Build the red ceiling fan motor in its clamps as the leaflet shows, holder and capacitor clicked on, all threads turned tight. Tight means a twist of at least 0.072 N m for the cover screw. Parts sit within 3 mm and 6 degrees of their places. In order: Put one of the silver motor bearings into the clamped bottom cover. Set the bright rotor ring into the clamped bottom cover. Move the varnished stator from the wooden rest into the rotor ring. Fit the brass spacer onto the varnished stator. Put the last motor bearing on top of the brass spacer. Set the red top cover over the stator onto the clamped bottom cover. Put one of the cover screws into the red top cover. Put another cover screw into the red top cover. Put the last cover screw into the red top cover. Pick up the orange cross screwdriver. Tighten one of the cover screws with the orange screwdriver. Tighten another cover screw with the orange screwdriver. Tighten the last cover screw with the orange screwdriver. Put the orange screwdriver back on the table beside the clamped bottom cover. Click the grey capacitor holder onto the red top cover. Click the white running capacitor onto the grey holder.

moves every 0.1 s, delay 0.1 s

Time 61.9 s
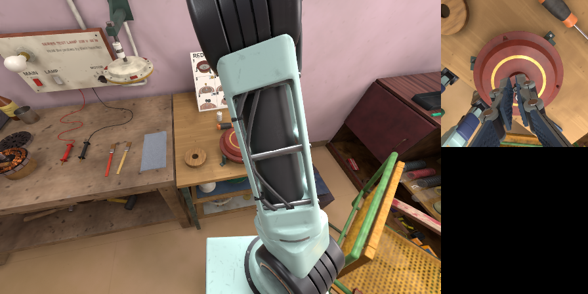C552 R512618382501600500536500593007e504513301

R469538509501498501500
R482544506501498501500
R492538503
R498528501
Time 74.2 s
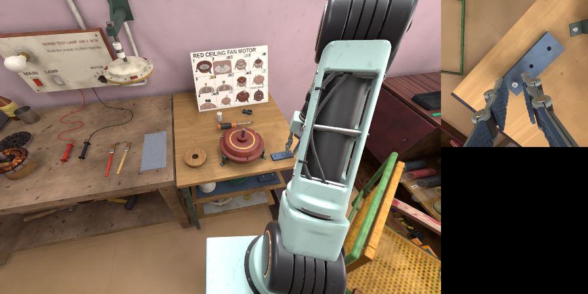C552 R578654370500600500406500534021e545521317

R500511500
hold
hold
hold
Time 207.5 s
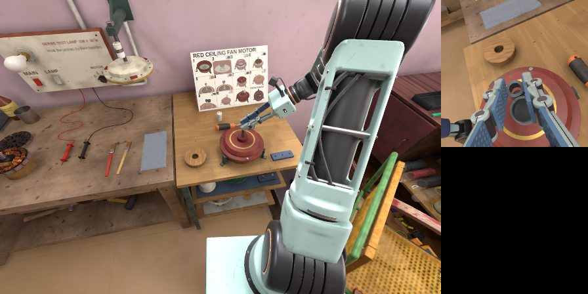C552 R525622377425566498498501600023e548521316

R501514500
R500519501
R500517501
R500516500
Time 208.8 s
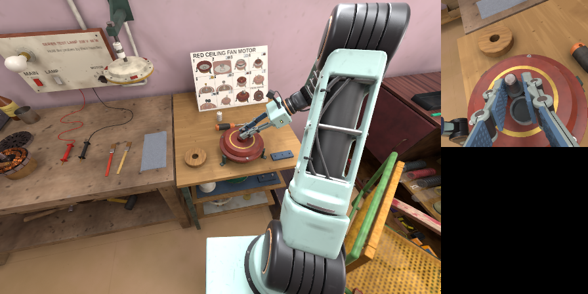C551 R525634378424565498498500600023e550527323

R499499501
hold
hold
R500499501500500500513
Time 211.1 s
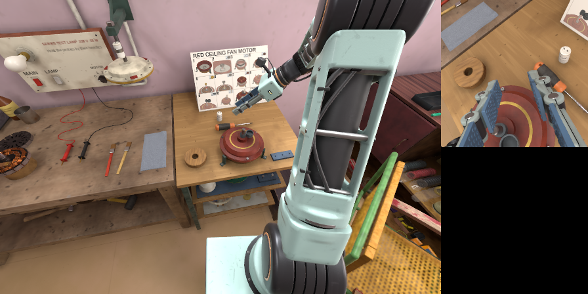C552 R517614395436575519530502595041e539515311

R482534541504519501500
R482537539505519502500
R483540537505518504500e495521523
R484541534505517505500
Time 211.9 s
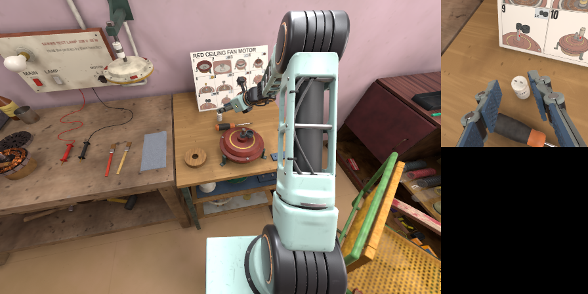C552 R503642425447567552570500571041e535531328

hold
hold
hold
hold
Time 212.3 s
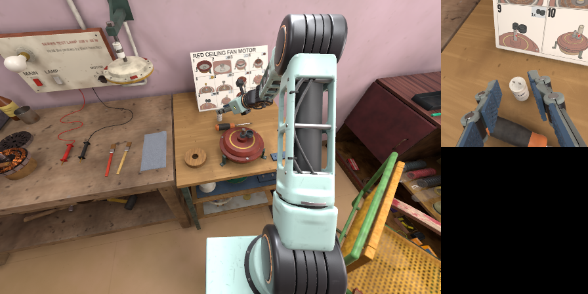C552 R503643426448566554572500570041e535532329

R498509503
R496517505
R495522507
R494520507
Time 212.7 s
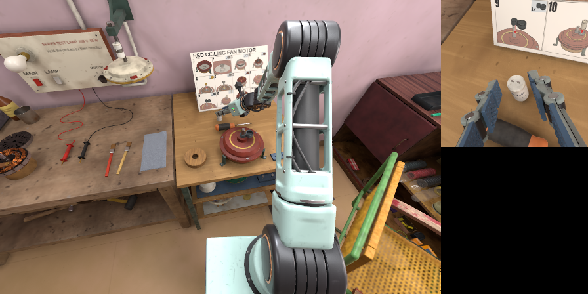C552 R502648427448566554572500570041e535534331

R494518506
R495515505
R497510503
R499503501
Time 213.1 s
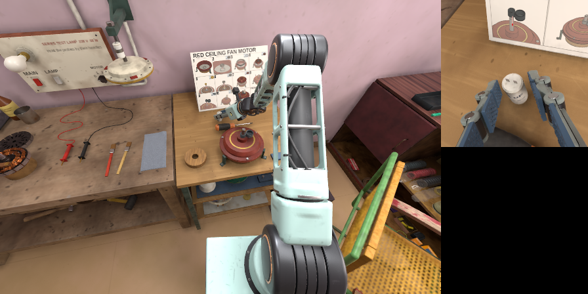C552 R500655429448566554571500570041e535541335

hold
R500499500500500500472
hold
R500500500
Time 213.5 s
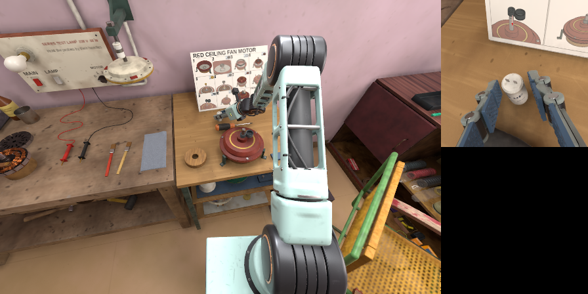C552 R499655430448566554572500570038e535542336

hold
hold
hold
hold
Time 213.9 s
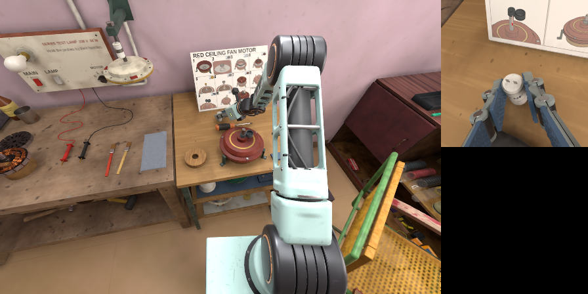C552 R499655430448566554572500570025e535542336

hold
R500491500
R501480499
R505470492499496498500
R509466484497491496500
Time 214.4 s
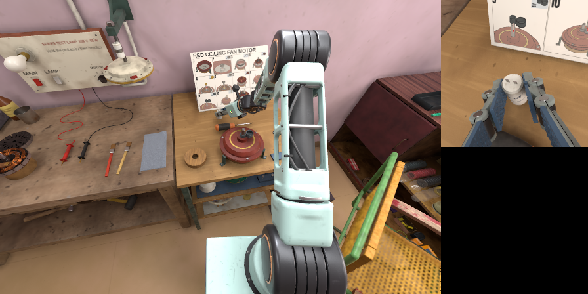C552 R500650429448566554571500570025e535539334

R515465475496488495500
R519467468496487495500
R521469465496486496500
R523471463497486498500
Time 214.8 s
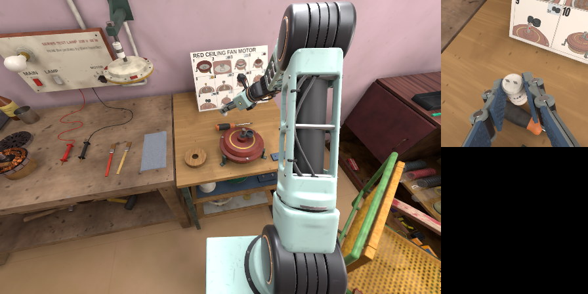C552 R507635418445572541558498581025e535527325

R524474462497485500500
R526475460498485501500
R526476460498485502500
R526478460499485503500
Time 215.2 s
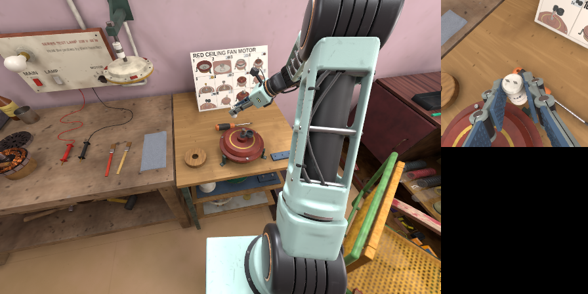C552 R517624402438574528541500591025e539519316

R527480459500486505500
R527485459501487506500
R524496464501488506500
R519508471501490506500e514508506
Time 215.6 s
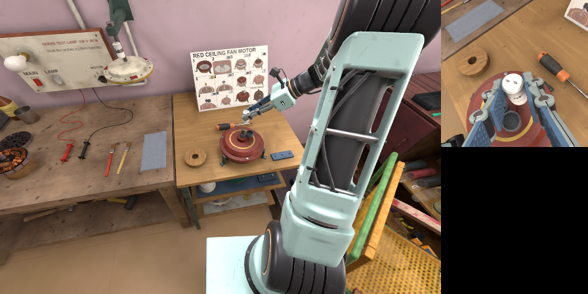C552 R528616384430569516522500597025e545515310

R511517484501493504500
R503519494
R500513499
hold
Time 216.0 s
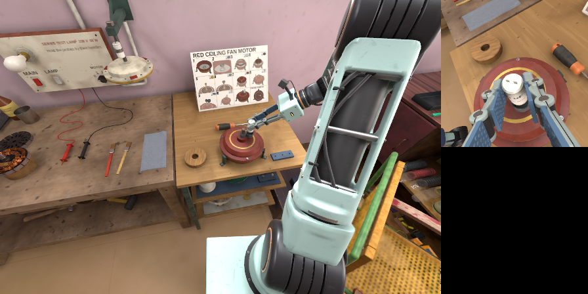C552 R532623378425566511514500599025e550519313

hold
hold
R500503501
R500506501500500499500
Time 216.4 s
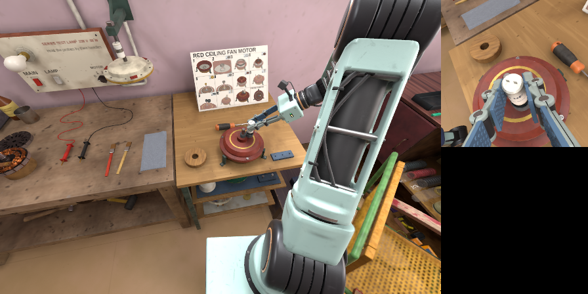C552 R532623378426566511514500599025e550519314

R499508500
R499508500
R500508500
R500509500
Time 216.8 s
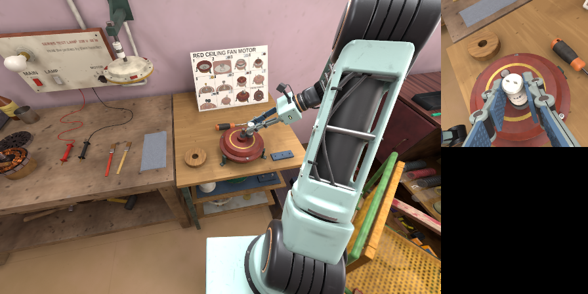C552 R532626379426566511514500599025e550520315

R500510500
R500511500
R500510501500501499500
hold
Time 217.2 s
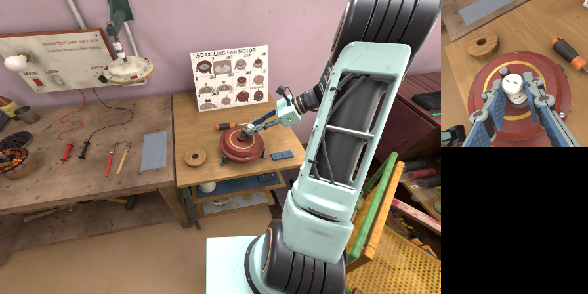C552 R532629379426566511514499599025e551522316

hold
R500502501
R500499501
R500499501500500499500
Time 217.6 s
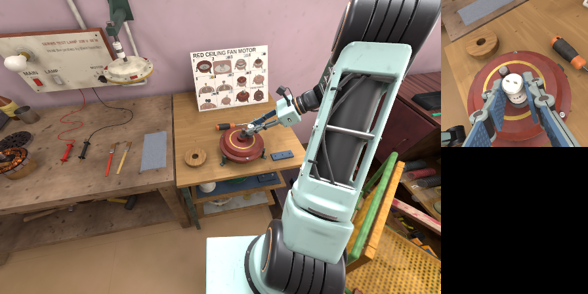C552 R532628378426566512515500599025e551521316

hold
hold
R500501500
R500502500500500500513
hold
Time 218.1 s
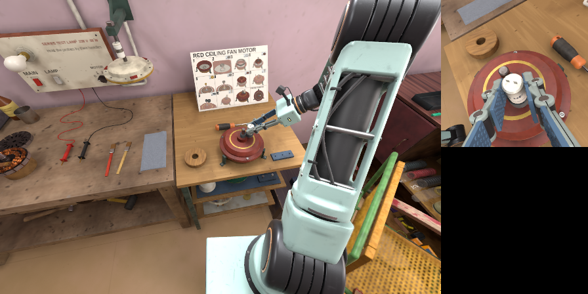C552 R532628378426567511515499599026e551521316

R500500500
R500499500
hold
hold
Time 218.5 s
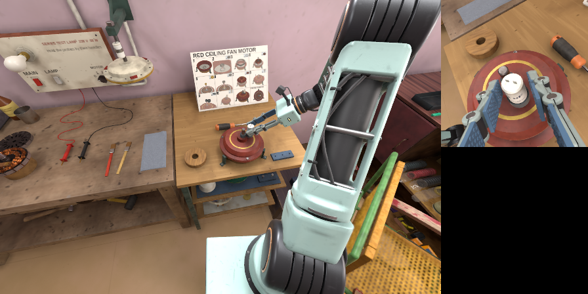C552 R532629378426567511515500599039e551521316

R504490499
R509479498
R515470494500502500500
R517466490500504500500
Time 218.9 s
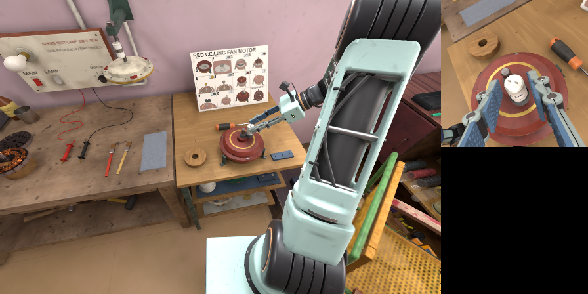C552 R535623378426567512515499599039e551519314

R518467485500508499500
R517471481500513499500
R517474477499515500500
R517475476499515501500
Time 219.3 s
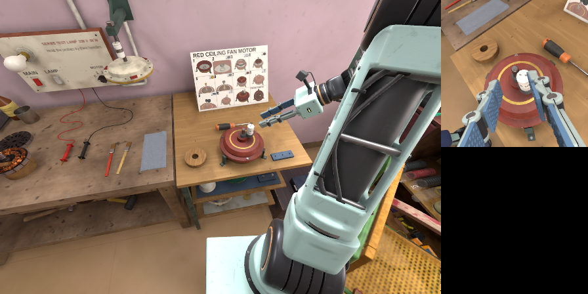C552 R542609371430568523530499595039e549510301

R514480481500512501500
R510486486500508501500
R505493493499504501500
hold
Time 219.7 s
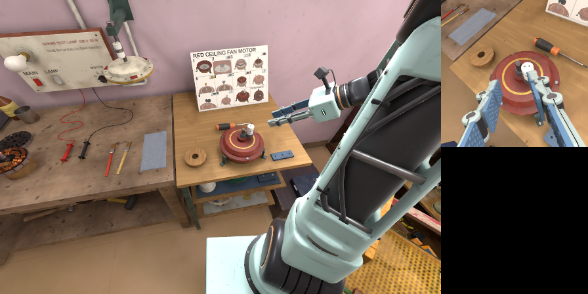C552 R548601363434567534545500589039e546504287

hold
hold
hold
hold
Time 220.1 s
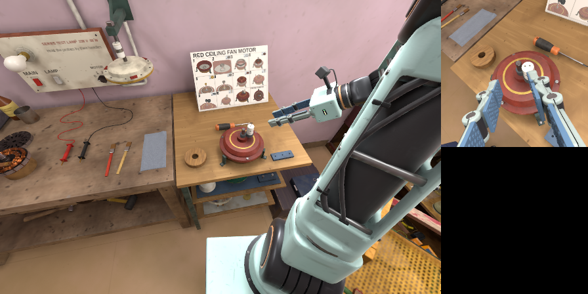C552 R548601363434567534545500589039e546504286

hold
hold
hold
hold
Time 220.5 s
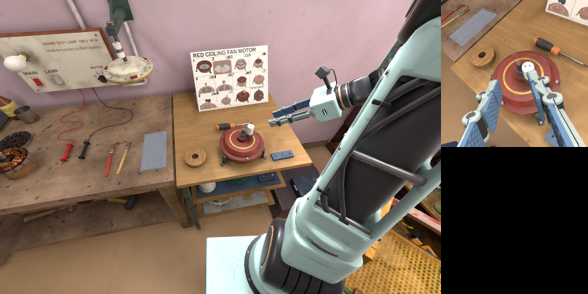C552 R548601363433567534545500589039e546504286

hold
hold
hold
hold
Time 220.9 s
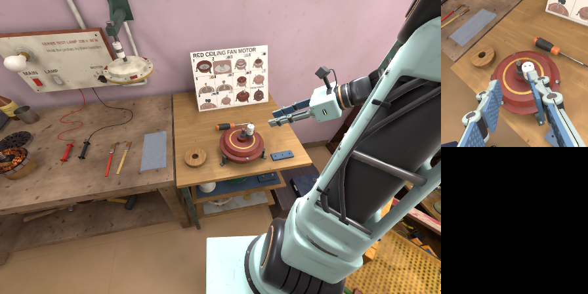C552 R548601363433567534545500589039e546504286

done
